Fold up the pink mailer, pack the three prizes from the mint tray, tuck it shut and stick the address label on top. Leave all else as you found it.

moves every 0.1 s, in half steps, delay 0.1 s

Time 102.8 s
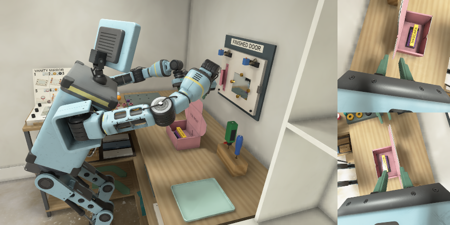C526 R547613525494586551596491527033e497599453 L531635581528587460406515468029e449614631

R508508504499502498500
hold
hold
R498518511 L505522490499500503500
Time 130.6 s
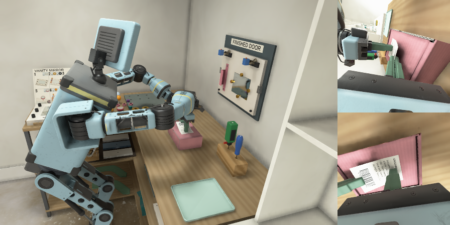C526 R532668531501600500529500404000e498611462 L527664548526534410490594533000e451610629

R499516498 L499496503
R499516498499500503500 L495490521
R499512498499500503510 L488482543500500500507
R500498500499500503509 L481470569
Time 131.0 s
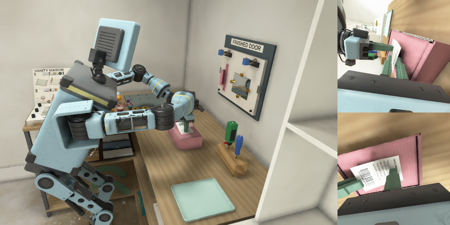C526 R532668531501600501530500404000e498611462 L526663550526534410490594533013e450609630

R498480505499500503520 L474460586500500500511
R490470529 L472452593e440490545
R481476554500500500529 L471450589500502500509e441496541
R480500563 L475458582e446496533
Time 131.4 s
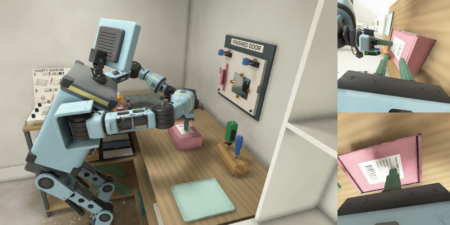C526 R531665535500600500530500404000e497610468 L521654569527534410490594533038e436606641

R484518555 L480464567e458504526
R490528529 L488480536
R497520510 L498494511
R500520500
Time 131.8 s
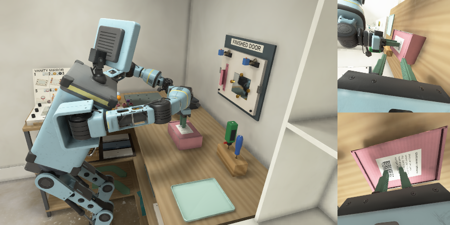C526 R528667544500600500530500404029e495611475 L517647581527534410491594533040e430606644

R502514499
R502516499
R502518499
hold
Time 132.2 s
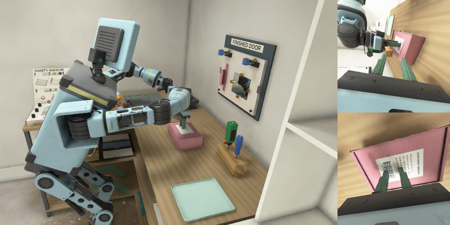C526 R528668544501600501529500404029e495612475 L517647581526534410490594533040e430606644

hold
hold
hold
L505502502
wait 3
R502496499
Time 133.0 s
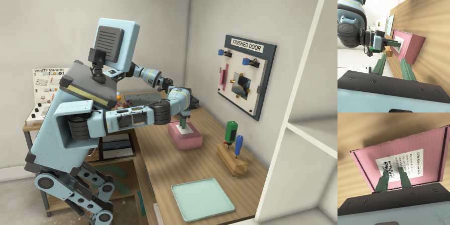C526 R528668544501600501529500404029e495612475 L517647581526534410490594533040e430606644

R503474497498500501503
R504442482500500500500
R504424460503500501506e510458458
R510428439e513456436
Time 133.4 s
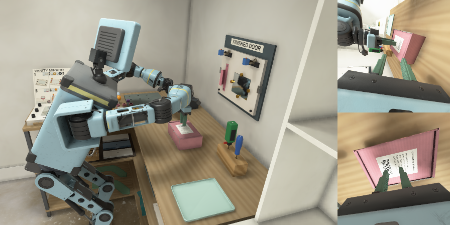C526 R528660542500600501530500404029e495609473 L518648581526534410490594533040e430606644

R514442422503500501510
R515452413505500502500
R514464410505500502505
R514470410503500503500
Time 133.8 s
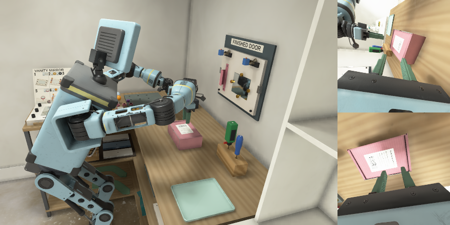C526 R531648525499600504529504405044e497602456 L518648581526534410490594533040e430607644

R513474412503500503503e496486419 L500500500
R513480419503500503500 Le504498499
R512484423503500501503
R509486433504500500500
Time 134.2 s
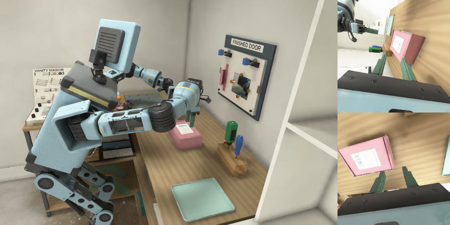C526 R533642506498600507529507405050e497599438 L518647581526534410491594533040e430607644

R507496444
R505494468
hold
hold
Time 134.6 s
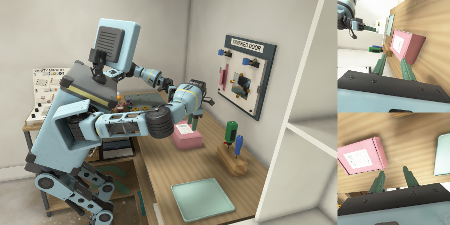C526 R535641496498600509529509405050e495599428 L518647581526534410490594533040e430606644

hold
hold
hold
hold
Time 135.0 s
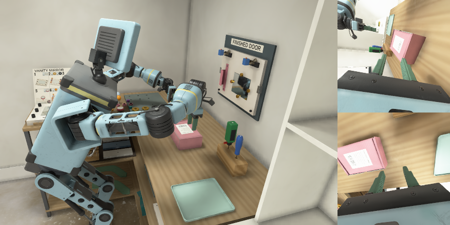C526 R535641496498600508529509405050e495599428 L518647581526534410490594533040e430606644

hold
hold
hold
hold
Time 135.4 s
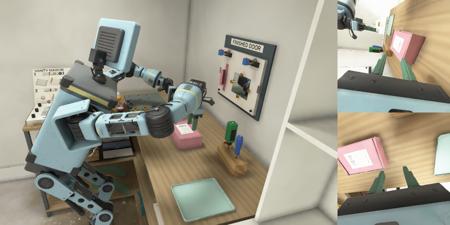C526 R535641497498600508529509405050e495599428 L518647581526534410490594533040e430606644

done
